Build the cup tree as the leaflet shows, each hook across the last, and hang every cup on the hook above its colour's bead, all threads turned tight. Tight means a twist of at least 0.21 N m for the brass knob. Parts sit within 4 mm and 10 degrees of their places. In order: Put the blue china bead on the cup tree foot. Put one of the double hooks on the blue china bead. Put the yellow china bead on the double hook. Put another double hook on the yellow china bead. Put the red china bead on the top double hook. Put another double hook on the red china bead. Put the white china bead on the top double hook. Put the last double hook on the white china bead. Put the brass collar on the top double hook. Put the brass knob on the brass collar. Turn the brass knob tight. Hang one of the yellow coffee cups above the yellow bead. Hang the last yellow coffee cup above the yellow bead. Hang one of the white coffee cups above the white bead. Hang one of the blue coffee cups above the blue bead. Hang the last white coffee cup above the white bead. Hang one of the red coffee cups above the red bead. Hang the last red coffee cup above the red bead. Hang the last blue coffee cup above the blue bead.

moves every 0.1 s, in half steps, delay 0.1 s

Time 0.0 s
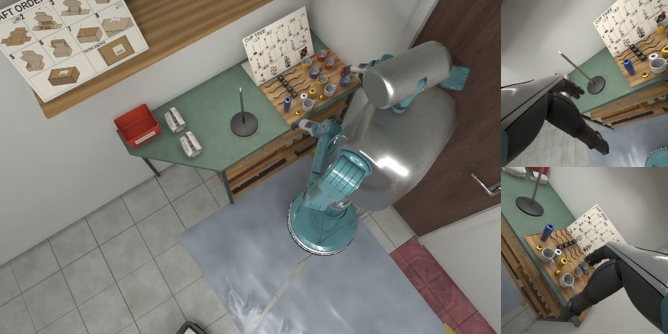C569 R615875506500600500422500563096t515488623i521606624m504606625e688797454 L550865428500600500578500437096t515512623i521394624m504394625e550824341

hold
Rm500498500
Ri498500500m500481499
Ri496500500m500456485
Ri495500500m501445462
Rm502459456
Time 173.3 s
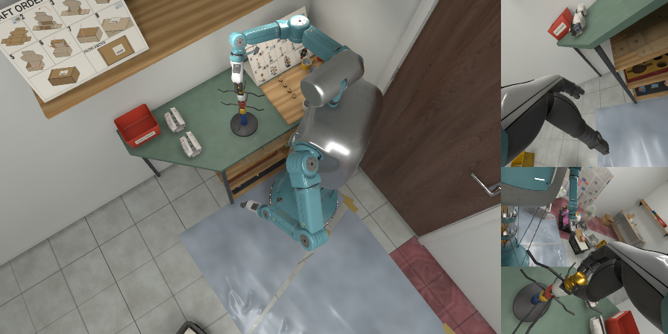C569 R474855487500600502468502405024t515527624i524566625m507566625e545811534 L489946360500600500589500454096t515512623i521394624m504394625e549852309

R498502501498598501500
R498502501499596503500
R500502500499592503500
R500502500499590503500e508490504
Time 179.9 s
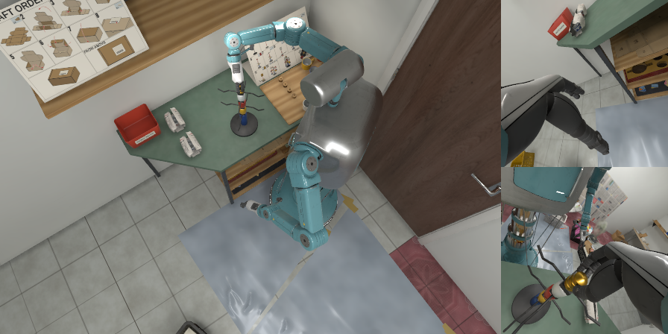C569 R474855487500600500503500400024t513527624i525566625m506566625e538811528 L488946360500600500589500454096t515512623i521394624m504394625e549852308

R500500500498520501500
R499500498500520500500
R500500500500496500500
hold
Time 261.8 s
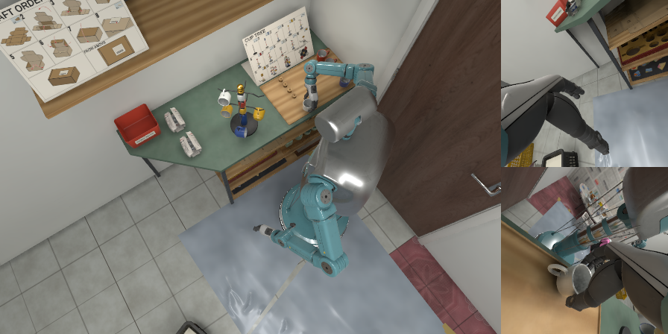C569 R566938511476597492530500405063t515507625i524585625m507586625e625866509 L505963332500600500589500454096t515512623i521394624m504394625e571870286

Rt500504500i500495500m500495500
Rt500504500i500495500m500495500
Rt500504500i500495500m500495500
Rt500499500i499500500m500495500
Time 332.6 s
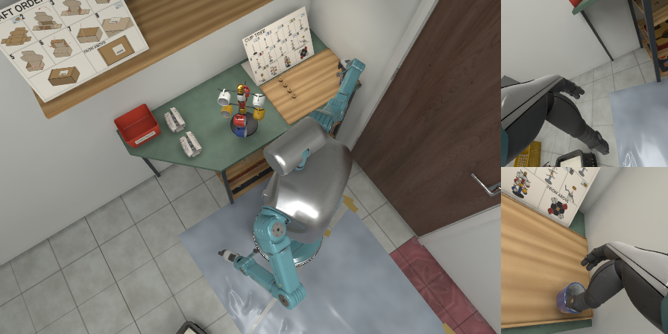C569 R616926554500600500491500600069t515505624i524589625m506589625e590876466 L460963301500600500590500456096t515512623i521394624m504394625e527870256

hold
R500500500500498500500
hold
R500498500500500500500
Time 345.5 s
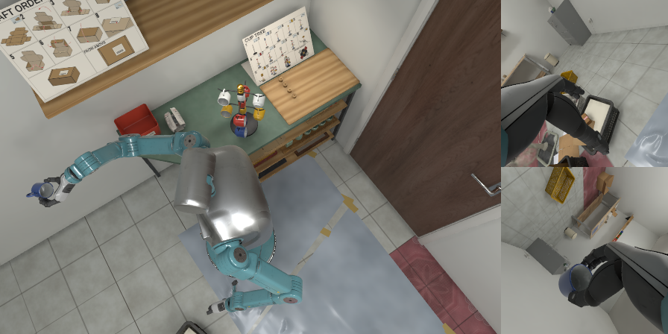C569 R296809347405527515491521403051t515514624i524581625m507579626e359840407 L447963244500600500594500533096t515512623i521394624m504394625e526870260

R498528572500502500500
R500546587499510506500
R502554593498520511500
R505560593497528517500
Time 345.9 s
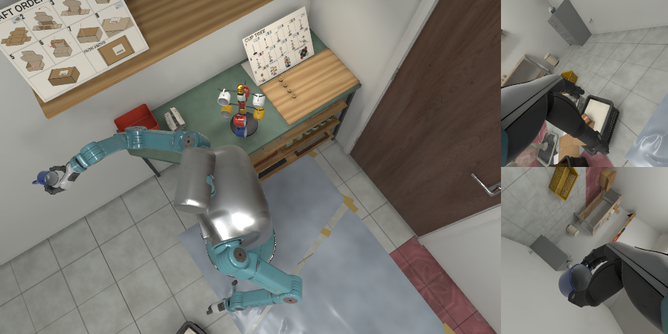C569 R296817364405524521483520403051t515514624i524581625m507579626e364848421 L447963244500600500594500533096t515512623i521394624m504394625e526870260

R508560591496534519500
R514560589496536519500
R517558590495536518500e563554551
R520556588495536518500
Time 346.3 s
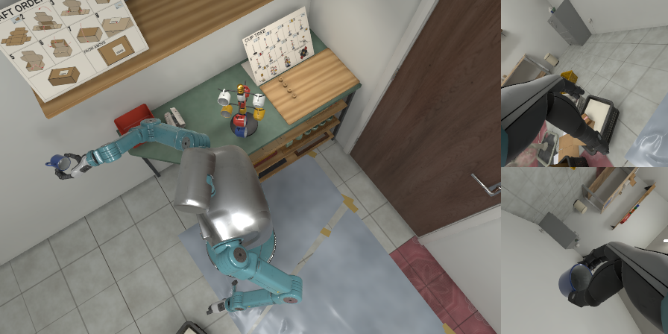C569 R299829384411512543458513410051t515514624i524581625m507579626e377860435 L447963244500600500594500533096t515512623i521394624m504394625e526870259

R523556588495536518500
R526554589495536518500
R529552589495536518500
R532550587494536516500
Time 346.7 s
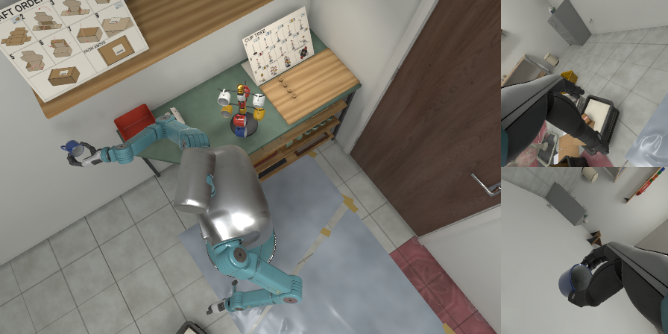C569 R304840403423504564436502423051t515514624i524581625m507579626e391869443 L447963244500600500594500533096t515512623i521394624m504394625e526870260

R536548586492538517500
R539546587492538517500
R542546587493538514500
R546544587493538514500
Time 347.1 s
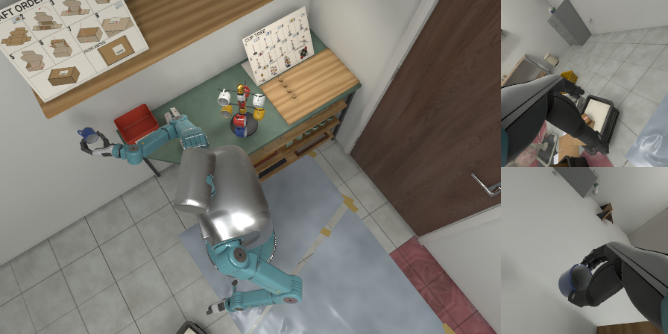C569 R313849422442500582419490443051t515514624i524581625m507579626e405876446 L447963244500600500594500533096t515512623i521394624m504394625e526870260

R548542586493538514500
R553542585493538514500
R554540584492540513500
R559540584492540513500t502517497i500492499m499492498
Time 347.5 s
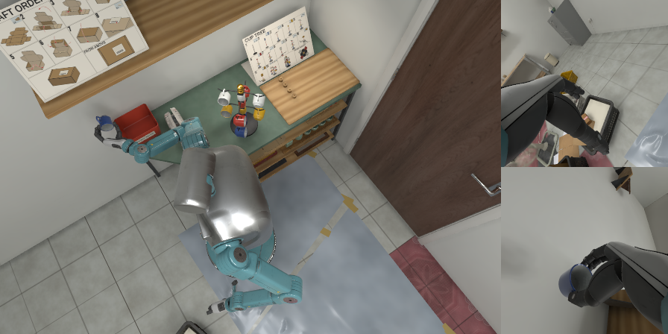C569 R325858441466500594408478467051t515514624i524581625m507579626e418881445 L447963244500600500594500533096t515512623i521394624m504394625e526870260

R560538582492538513500e548516492
R563538583492538513500e547512495
R566536581492538513500e544512490
R567536578493538512500e542512487
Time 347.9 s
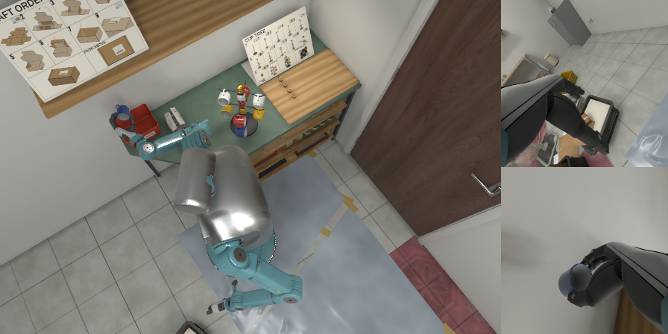C569 R339866459493504600405468494051t516514624i525580625m506579625e429884443 L447963244500600500594500533096t515512623i521394624m504394625e526870260

R570536576492538510500e539510486
R573536576492538510500e537508487
R576534574492538510500t500516498e535508488
R577534571494538509500e533506488
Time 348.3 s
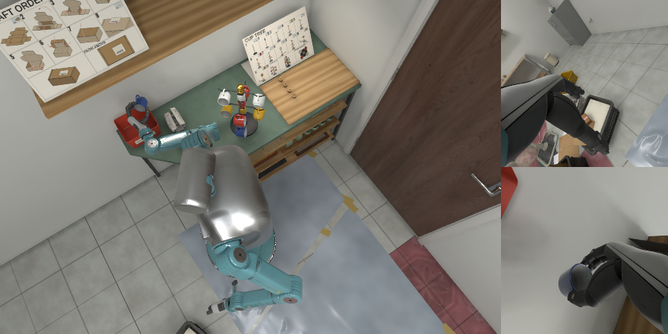C569 R355873475519510598410462522051t516514624i525580625m506579625e437886441 L447963244500600500594500533096t515512623i521394624m504394625e526870260

R579534570494536509500
R582534568494536509500
R585532566493536507500
R586532563494536506500e527502489
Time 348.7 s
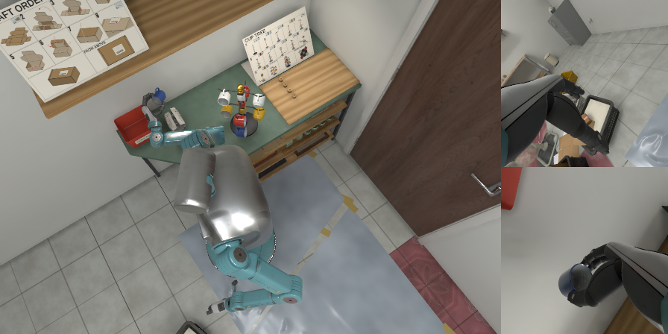C569 R373881489543516589422458546051t516514624i525580625m506579625e444887438 L447963244500600500594500533096t515512623i521394624m504394625e526870260

R588534559496536508500e524500493
R590534558496536508500
R592534554494534506500
R592534551496534505500t499517498
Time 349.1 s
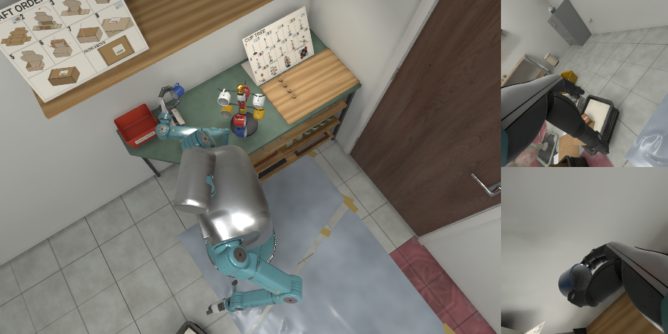C569 R393888501563522574438456565051t516514624i525580625m506579625e449887436 L447963244500600500594500533096t515512623i521394624m504394625e526870260

R596534549496534505500e520498494
R597534548496534505500e518496498
R598534545499532506500e515496497
R596534542499532506500
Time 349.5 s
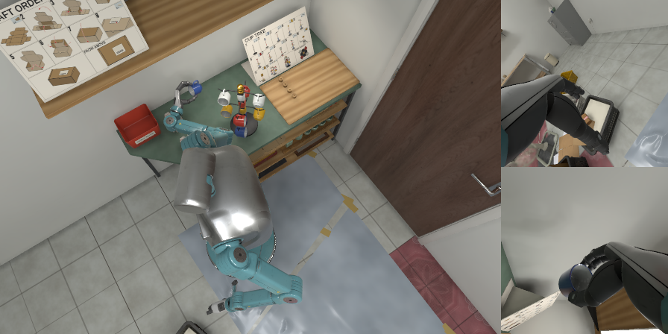C569 R414895510579526556458456579051t515514624i525580625m506579625e453887434 L447963244500600500594500533096t515512623i521394624m504394625e526870260

R596534539499532506500
R586530534498530504500
R573526526499524503500
R554518519499518503500
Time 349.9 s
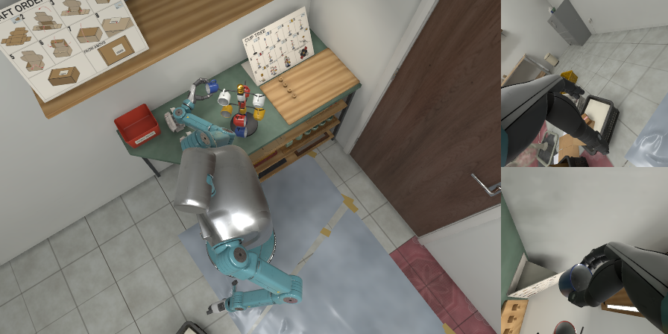C569 R432902517588529538477456587051t515514624i525580625m506579625e454887434 L447963244500600500594500533096t515512623i521394624m504394625e526870260

R538514513499512503500
R519506507
R506502501500502500500
hold
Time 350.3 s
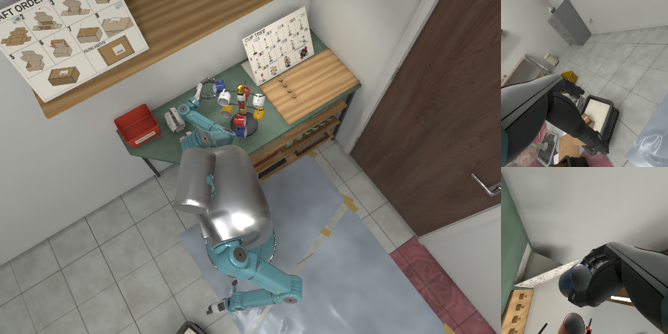C569 R438904518589530533482455588051t515514624i525580625m506579625e454887434 L447963244500600500594500533096t515512623i521394624m504394625e526870260

hold
R503494505503504501500
R512490511504512502500
R534506523506522506500
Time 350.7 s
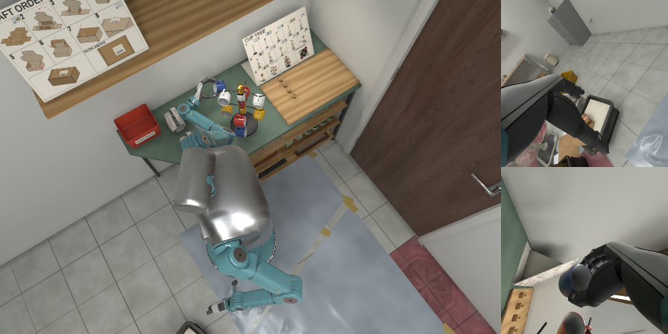C569 R439903519591530530486454588051t515514624i525580625m506579625e452886435 L447963244500600500594500533096t515512623i521394624m504394625e526870260

R554528531507528507500
R573542533506534508500
R583548526503536508500
R592548515498538508500
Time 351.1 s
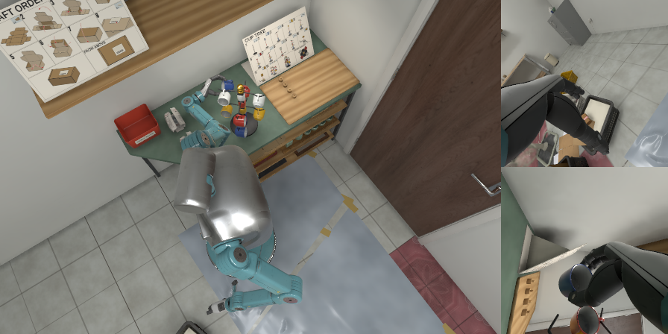C569 R453911525594534509509451586051t515514624i525580625m506579625e445885441 L447963244500600500594500533096t515512623i521394624m504394625e526870260

R593542505496538508500
R580534494494534506500
R563528486493528504500
R539520483495520503500
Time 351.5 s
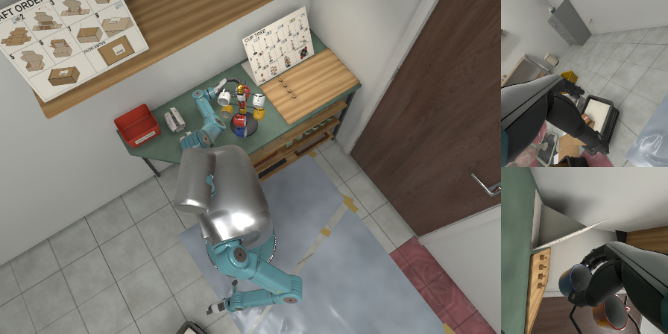C569 R470919523591538485533455583051t515514624i525580625m506579625e440881447 L447963244500600500594500533096t515512623i521394624m504394625e526870260

R519514485497514502500
R507508488
hold
Ri498492500m501492499
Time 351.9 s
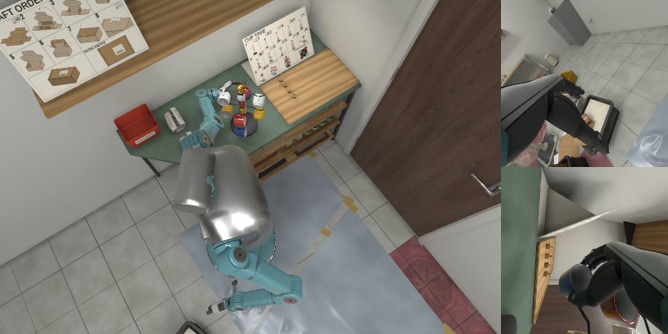C569 R472921520590539479538456581051t515514624i525580625m506579625e439880447 L447963244500600500594500533096t515512623i521394624m504394625e526870260

hold
hold
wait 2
R503500501
hold
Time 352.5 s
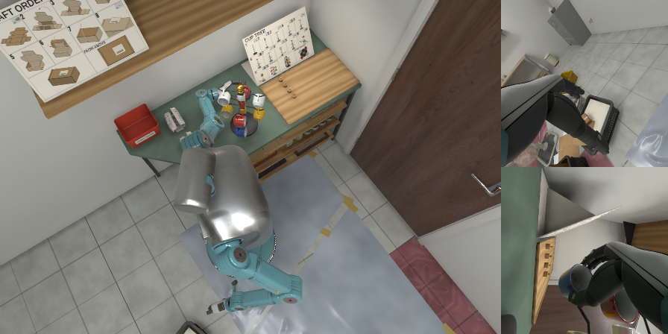C569 R472920521590539479538456581051t515514624i524581626m507580626e439880447 L447963244500600500594500533096t515512623i521394624m504394625e526870260

hold
hold
R496504493501500497500
R490508485501498494500
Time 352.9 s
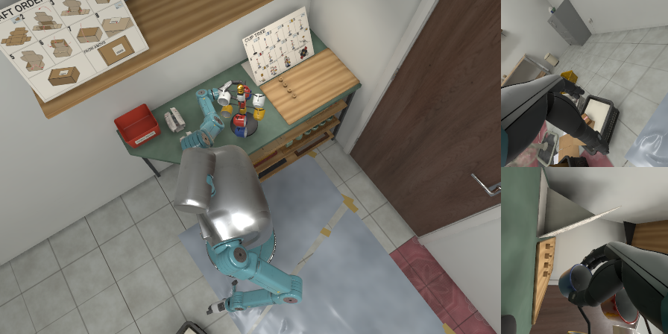C569 R472921520590538479538456581051t515514624i524581626m507580626e439881447 L447963244500600500594500533096t515512623i521394624m504394625e526870260

R489516476
R492520470
R493522468
R494524470
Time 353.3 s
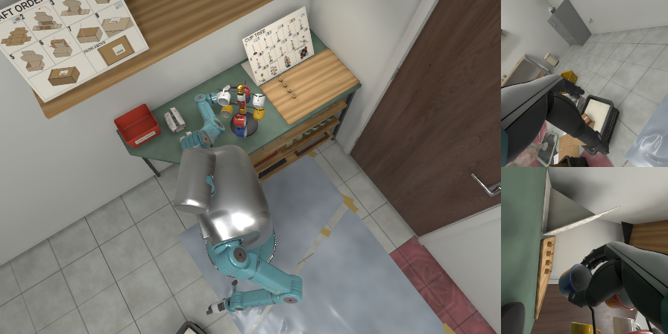C569 R471925515591537480536455582051t515514624i524581626m507580626e440884443 L447963244500600500594500533096t515512623i521394624m504394625e526870260

R493520476
R495516482
R497516488
R499514491
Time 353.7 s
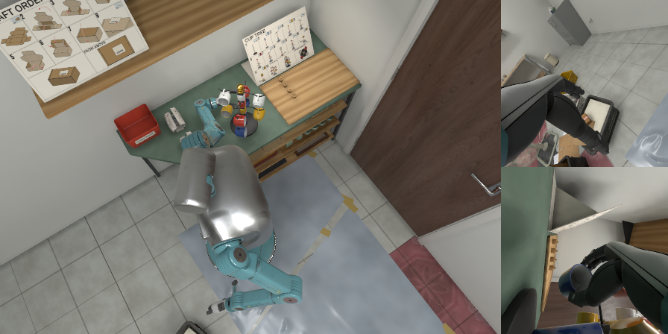C569 R470928510591536480536455582051t515514624i524581626m507580626e440886440 L447963244500600500594500533096t515512623i521394624m504394625e526870260

R498508497t502516498m500492498
hold
hold
hold
R500502500t501508499i499496499m500496499
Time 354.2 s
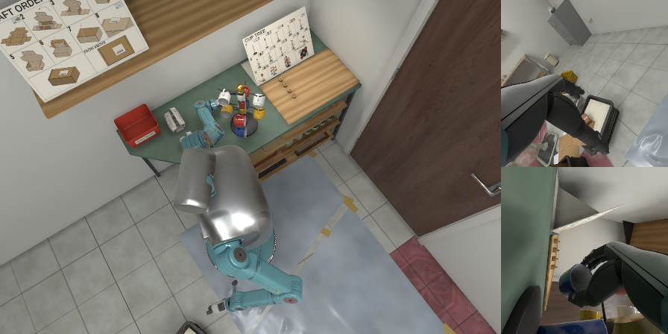C569 R469929510591537480536455582051t515514624i524581626m507580626e439886440 L447963244500600500594500533096t515512623i521394624m504394625e526870260

Rt499500500i500499500m500499500
Rt500499500i500501500m500501500
Rt500499500i500502500m500502500
Rt501498500i500502500m500502500
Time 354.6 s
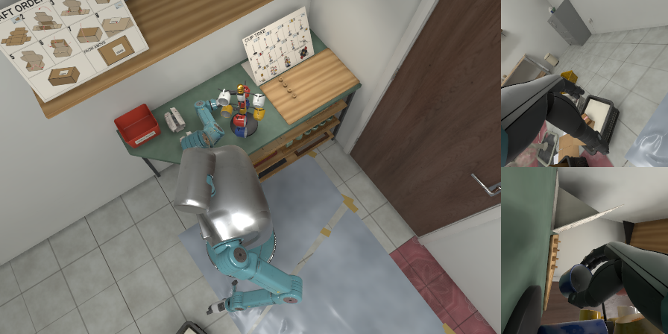C569 R469930510591537480536455582055t514512624i524582626m507582626e439886440 L447963244500600500594500533096t515512623i521394624m504394625e526870260

Rt501497500i500503500m500503500
Rt500496500i500503500m500503500
Rt500498500i500501500
hold
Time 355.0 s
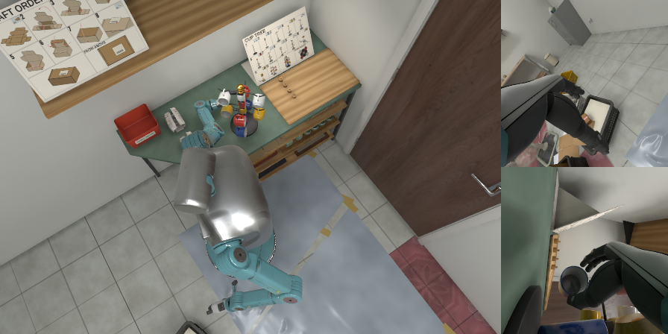C569 R469930510591537480536455582061t515509624i524585626m507585626e439886440 L447963244500600500594500533096t515512623i521394624m504394625e526870260

hold
R494496502t501495500i500505500m500505500
R482492505
R467488508m500504499
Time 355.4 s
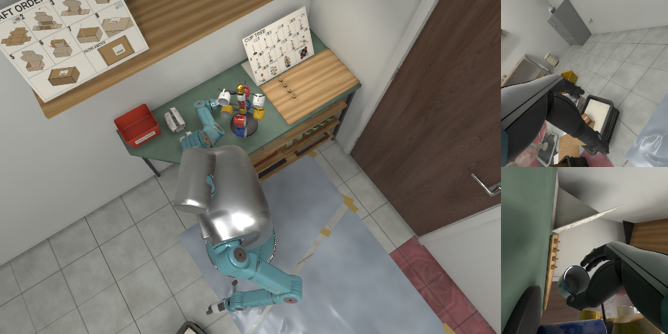C569 R468929510591537480536455581068t515505624i524589626m507589626e438886440 L447963244500600500594500533096t515512623i521394624m504394625e526870260

R458484509t500498500
R459480511
R468478514498498501500
R478470522498496504500
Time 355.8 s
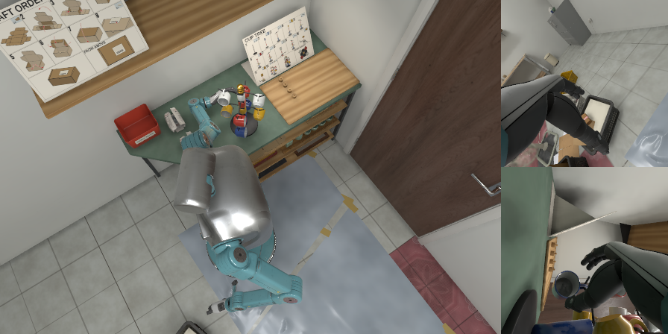C569 R460925513591537480536455582072t515503624i524590626m507590625e434885442 L447963244500600500594500533096t515512623i521394624m504394625e526870260

R485458532497494507500
R486444543496492508500
R482432553494490509500
R481424558495488511500
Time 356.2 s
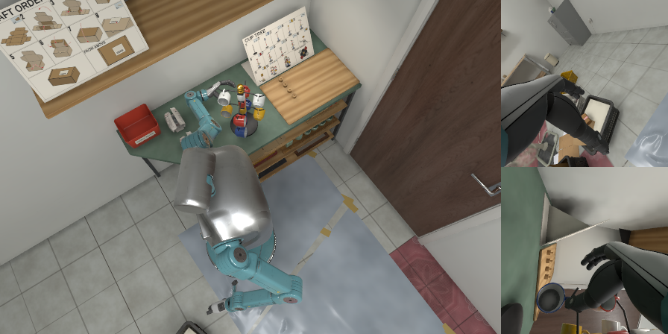C569 R456914521590541484534460585072t515503624i524590626m507590625e436882446 L447963244500600500594500533096t515512623i521394624m504394625e526870260

R483424560493486512500
R485430553495488511500
R487440545496490508500
R489454537497492507500
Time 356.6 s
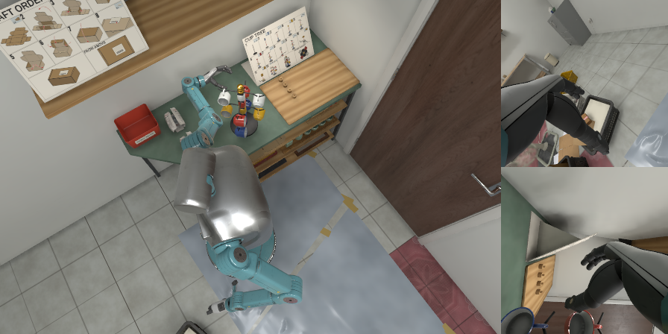C569 R453900533587547489529466589072t515503624i524590626m507590625e437877452 L447963244500600500594500533096t515512623i521394624m504394625e526870260

R492468527498494504500
R496482515
R499492506498498501500
hold
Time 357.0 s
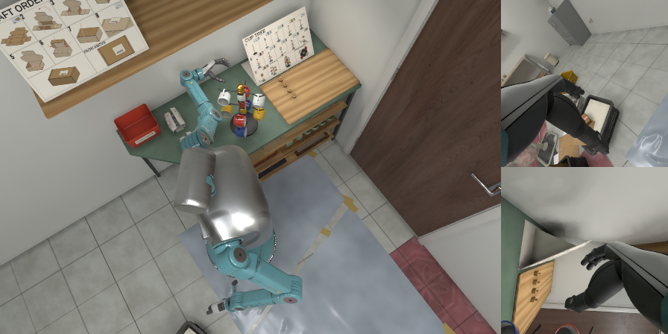C569 R452895537587549491527468591072t515503624i524590626m507590625e437874454 L447963244500600500594500533096t515512623i521394624m504394625e526870260

hold
hold
hold
hold
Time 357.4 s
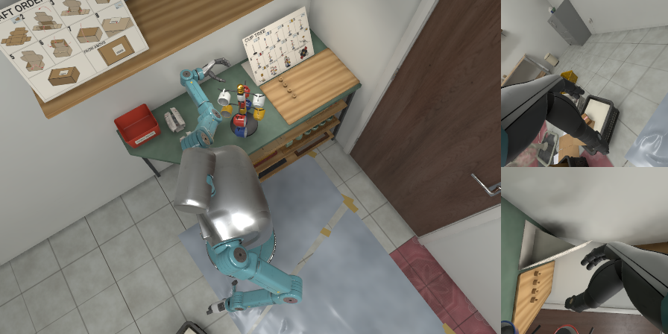C569 R452895537587549491527468591072t515503624i524590626m507590625e437874454 L447963244500600500594500533096t515512623i521394624m504394625e526870260

hold
hold
hold
hold
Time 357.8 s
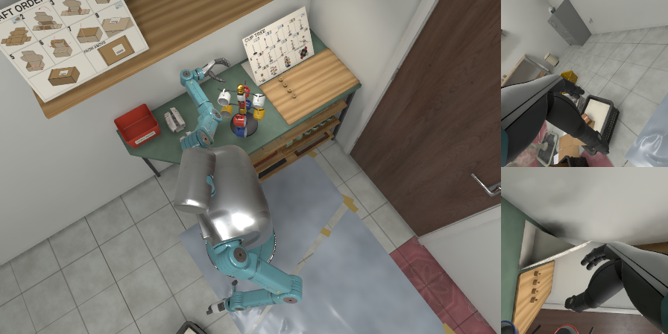C569 R452895537587549491527468591072t515503624i524590626m507590625e437874454 L447963244500600500594500533096t515512623i521394624m504394625e526870260

done
